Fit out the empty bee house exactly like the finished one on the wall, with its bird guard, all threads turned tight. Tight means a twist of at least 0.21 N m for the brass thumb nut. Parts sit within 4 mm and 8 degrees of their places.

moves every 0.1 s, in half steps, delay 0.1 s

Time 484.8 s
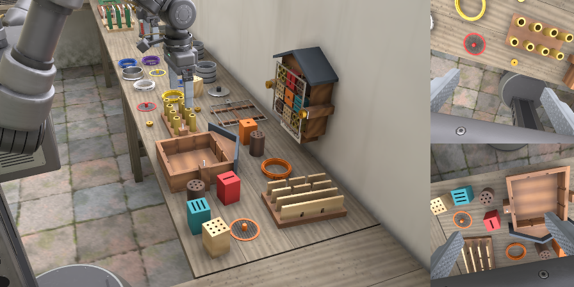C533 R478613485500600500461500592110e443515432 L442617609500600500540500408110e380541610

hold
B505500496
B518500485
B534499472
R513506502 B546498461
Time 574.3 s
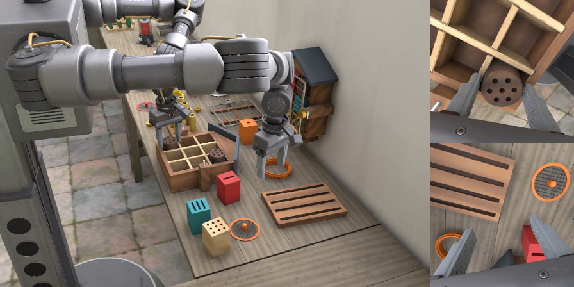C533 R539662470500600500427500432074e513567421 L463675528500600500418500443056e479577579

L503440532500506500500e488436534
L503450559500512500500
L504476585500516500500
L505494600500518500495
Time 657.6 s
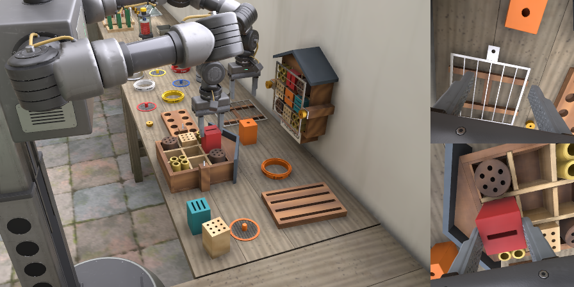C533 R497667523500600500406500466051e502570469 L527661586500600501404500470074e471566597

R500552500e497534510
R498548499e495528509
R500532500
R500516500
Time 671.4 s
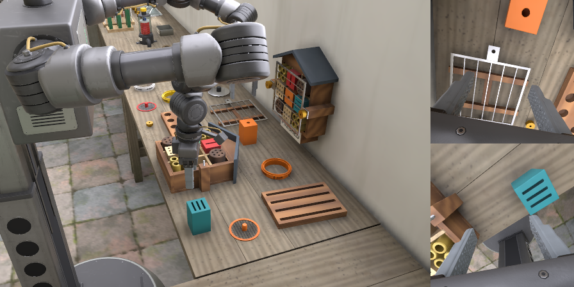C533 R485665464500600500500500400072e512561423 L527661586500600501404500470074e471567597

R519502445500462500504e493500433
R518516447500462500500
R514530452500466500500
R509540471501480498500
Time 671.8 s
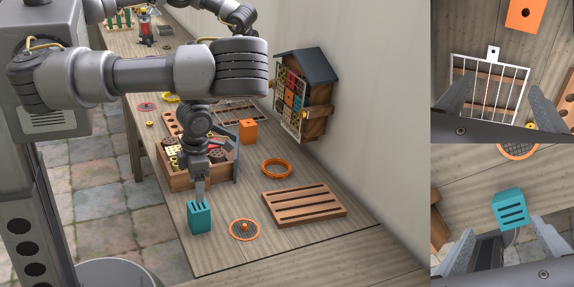C533 R489668452499600501530501405076e510564405 L527661585500600501404500470074e471567597

R503542489499492498500e502546488
R500526500498498499500e502536494
R499508502e501514498
Re500500500
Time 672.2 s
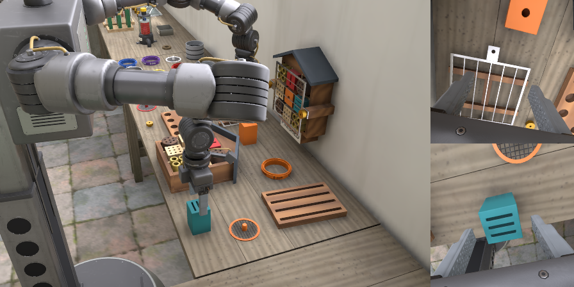C533 R489674450500600500534500406076e510571403 L527661586500600501404500470074e471567597

hold
hold
hold
hold
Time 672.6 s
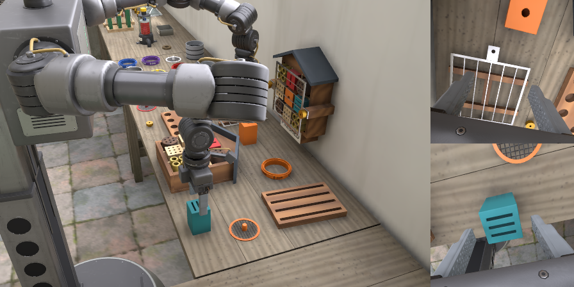C533 R489674450500600500534500406076e510571403 L527661585500600501404500470074e471567597

R499500502
hold
R499500502
hold
hold
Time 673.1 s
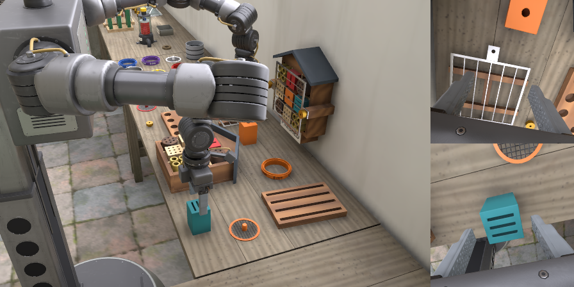C533 R489674451500600500534500406076e510571404 L527661586500600501404500470074e471567597

hold
R500502500500500500487
R500506500
R500510500
R501512498
R499512498
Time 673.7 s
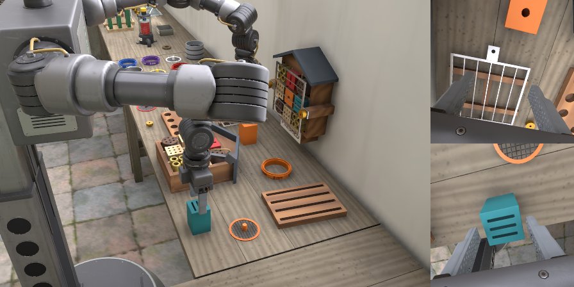C533 R489675451500600500534500406063e511573404 L527661585500600501404500470074e471567597

R498512499
R500512500
R500512500
R500510500
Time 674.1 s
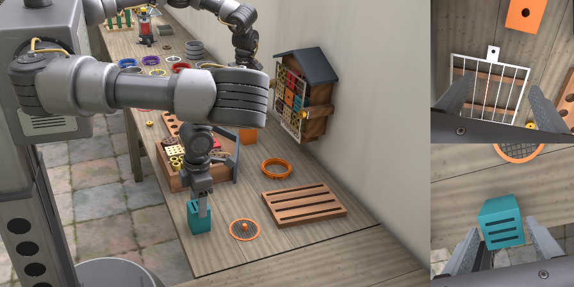C533 R489678450500600500534500406063e511575404 L527661585500600501404500470074e471567597

R500510500
hold
hold
hold
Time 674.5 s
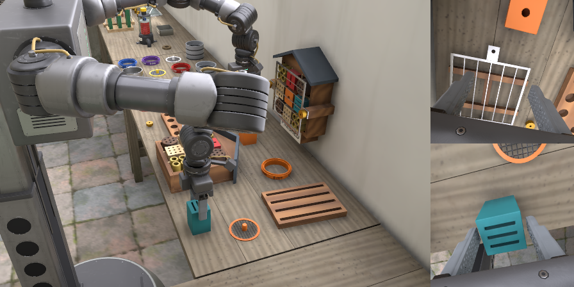C533 R489680450500600500534500406063e511577404 L527661586500600501404500470074e471567597

R498500499500500500460
R500500500500500500460
R500500500500500500460
hold
R500500500500500500490
R500500500500500500490
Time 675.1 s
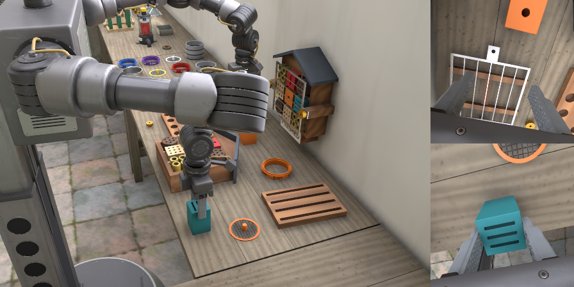C533 R489680450500600500534500406051e511577404 L527661585500600501404500470074e471567597

R500494500500500500490
R500476500
R500454500
R498426499e495432494
R498406501e492414493
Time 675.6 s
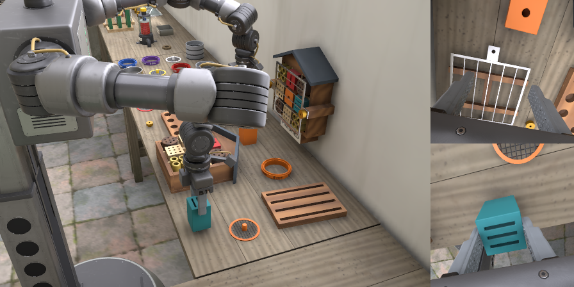C533 R489673450500600500534500406051e510568403 L527661585500600501404500470074e471567597

R498398506e487408496
R499406518e486414506
R498428549e495432544
R499454581e505458581
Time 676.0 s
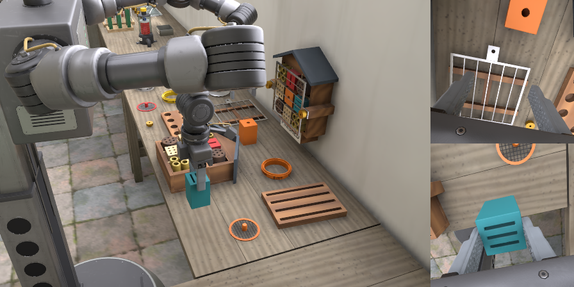C533 R489652453500600500533500406051e508551406 L526661585500600501404500470074e471567597

R498480598e508478598
R498494604e507494602
R497500606e502500603
R496500603e497502599
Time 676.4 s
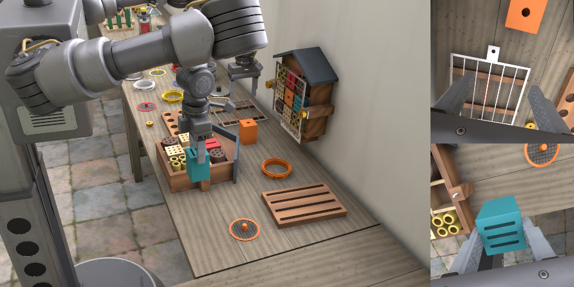C533 R489648474500600499534500406051e509548428 L527661586500600500405500470074e471567597

R494500603e492502596
R495502601e487504592
R498512591
R498524575
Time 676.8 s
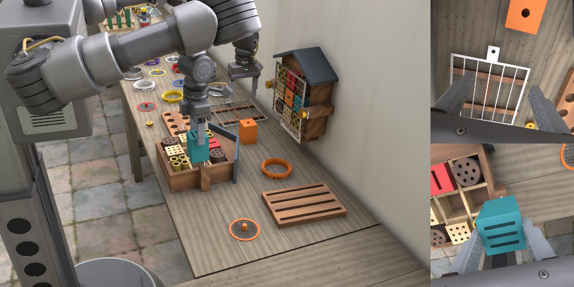C533 R488649496500600500534500406051e506550448 L527661585500600501404500470074e471567597

R499538544
R500546515
R500544500
R501532498
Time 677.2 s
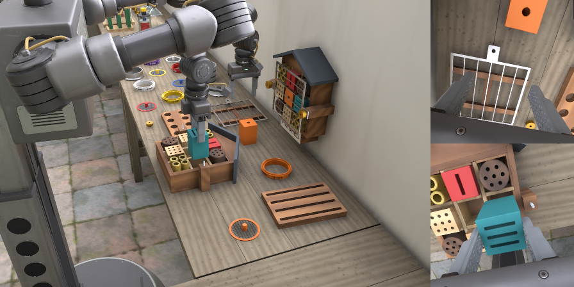C533 R488658504500600500534500406051e506558455 L527661586500600501404500470074e471567597

R500516500
hold
hold
hold
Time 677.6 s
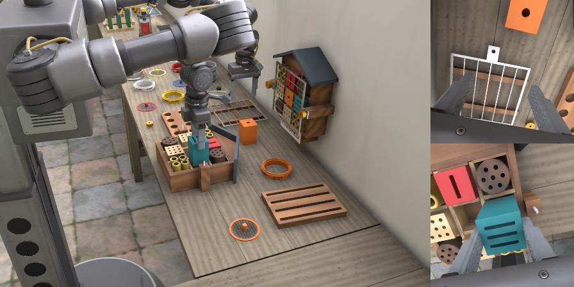C533 R488661504500600500534500406051e507559456 L527661586500600500404500470074e471567597

hold
hold
R501498498
hold
hold
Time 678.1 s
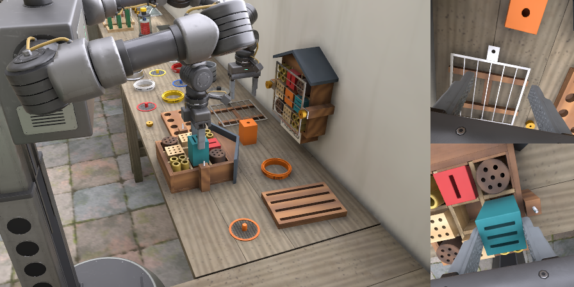C533 R488661504500600500534500406051e507559455 L527661586500600500404500470074e471567597

R500504500
R500508500
R500514500
R500516500
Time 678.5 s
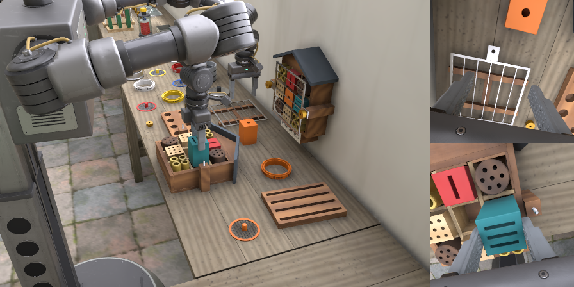C533 R488662504500600500534500406051e507561456 L527661586500600501404500470074e471567597

R498524499
R498532499
R500544500
R500552500
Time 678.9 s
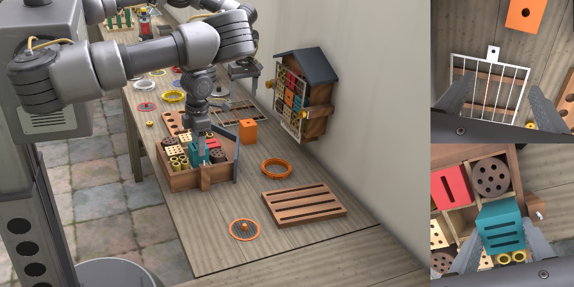C533 R488669504500600500534500406051e507567457 L527661585500600501404500470074e471567597

R500546500
R500534500
R498518499
hold
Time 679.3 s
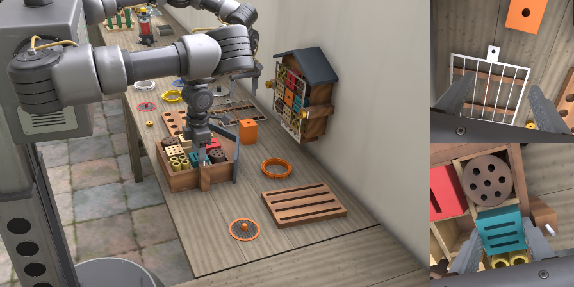C533 R488677504500600500534500406051e507573458 L527661586500600501404500470074e471567597

hold
hold
R500500500500500500510
R500500500500500500505
hold
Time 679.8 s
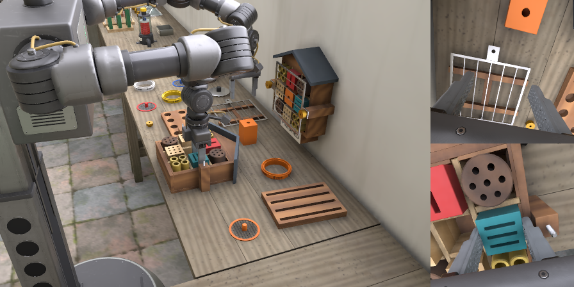C533 R488677504500600500534500406056e507573458 L527661586500600501404500470074e471567597

hold
R500496500 L499500498
R500480500e501476498 L492502485
R502458499500498500500 L484504470
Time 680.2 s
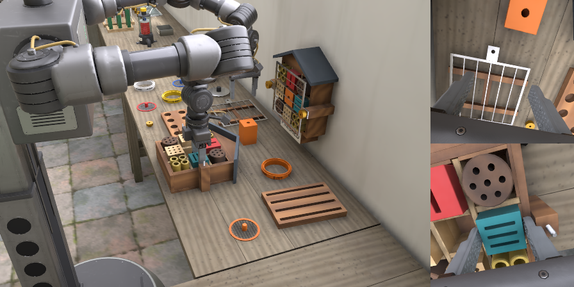C533 R488676504500600500534500406056e507571458 L526662584500600501404500470074e471567598

R512434495500494500500 L476506447
R527424487500490500497 L478508429
R560444474500478500500 L503508420
R586476463500468500500 L531514424
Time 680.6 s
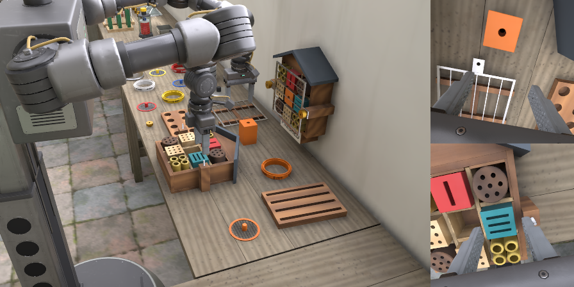C533 R494662502500600500542500409053e508560451 L523663571500600501404501470074e473568594

R601496457500464500500 L544532438
R603502458500464500495e507486456 L539546462
R599500461500464500500 L522546484498498499500
R597498462500464500500 L506534495
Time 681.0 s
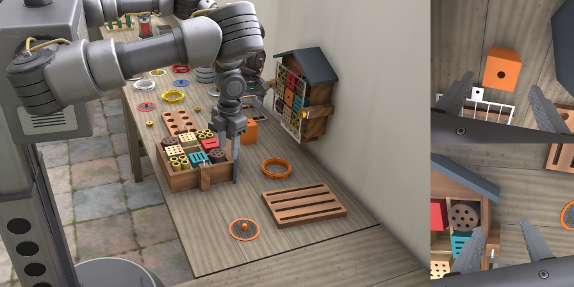C533 R516662492500600500565500424048e510557442 L531671561500600500405500470074e478575582

R597498462501462498500e506508473 L499518502
R600500459501462498495e507518477
R599502457501464498500e507526483
R598500459500464500500e505528489
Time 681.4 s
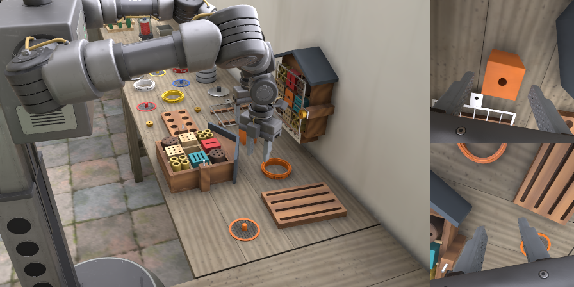C533 R537662484500600500583500444043e511560437 L531674562500600500405500470074e478577581

R598500460500462500500e504530501
R590500464501464498497e503534511
R569500473499474498500e501528517
R546500480499482498500e498520520 L498500499
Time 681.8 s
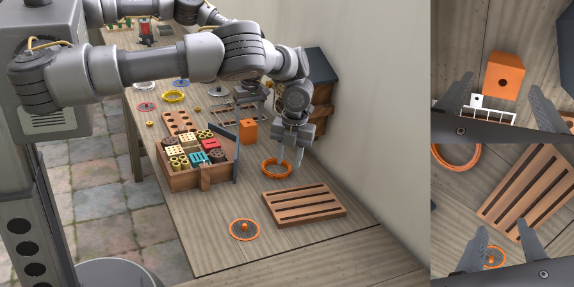C533 R555662476499600501594501465040e512567439 L531674562500600500405500470074e478577581

R524498490e498512512
hold
hold
hold
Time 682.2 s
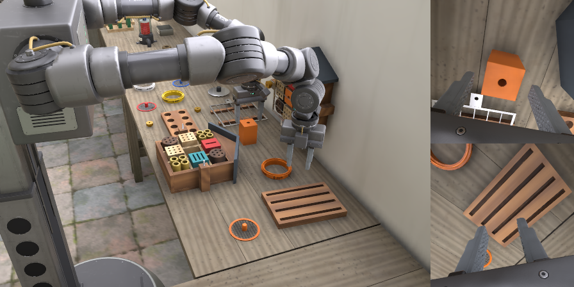C533 R558661475500600500595500469040e512568440 L530674562500600500405500470074e478577582

R500500500
hold
R500502500
hold
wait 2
